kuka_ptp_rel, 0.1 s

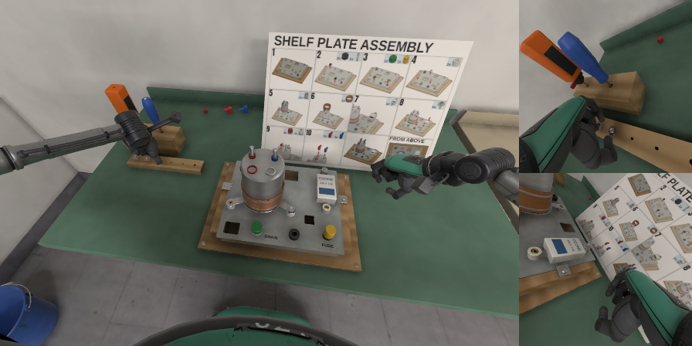R joints 21 60 -30 107 63 -52 -4, 478 -263 75, 0 0 -100, 85 53 0, 10, tips 18 29 107, 17 65 108, 6 44 74, -10 40 66, -22 39 59. L joints 62 65 -82 92 35 -65 90, 526 411 44, 0 0 -100, -71 -71 0, 16, tips 17 -25 106, 17 -69 107, 6 -43 74, -10 -40 66, -22 -39 60. Torso joints 309. Base. Head 8 48. Camera 104 11 558, 61 9 -78, 14 -99 -1

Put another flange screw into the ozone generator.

R: PTP_REL {A1 -0.08, A2 0.07, A3 0.03, A4 0.09, A5 -0.01, A6 0.05, A7 0.05}
R: GRIP(10.5)
L: PTP_REL {A1 -0.50, A2 -0.56, A3 -0.07, A4 -0.70, A5 -0.47, A6 0.45, A7 0.38}
